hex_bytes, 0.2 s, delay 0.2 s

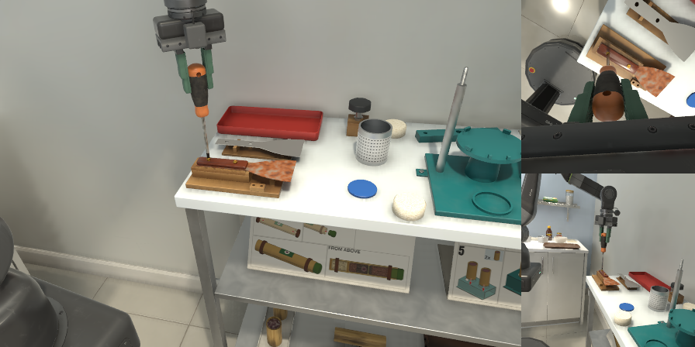R -129 274 684, 0 100 0, 92 0 39, 31. Base. Camera 492, -3 58 82, 100 5 0

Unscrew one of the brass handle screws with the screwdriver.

8048157FF7F980227AFFF800800800
